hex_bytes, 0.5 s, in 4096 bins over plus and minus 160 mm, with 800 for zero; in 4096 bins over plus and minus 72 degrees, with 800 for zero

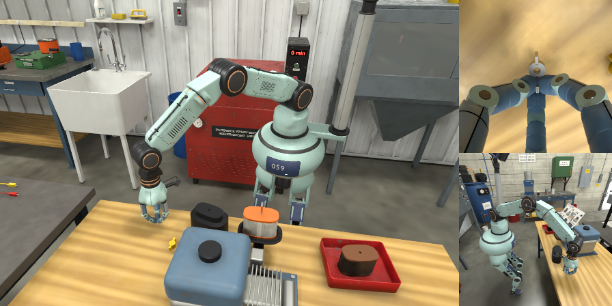R -242 692 727, 1 100 0, 12 0 -99, 0, tips 0 -6 147, 7 6 147, -6 4 146. Base. Camera 740, 0 51 86, 100 -1 0

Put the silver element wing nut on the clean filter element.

8047FE7A9800800800FFF800800800800800800800800800800800800
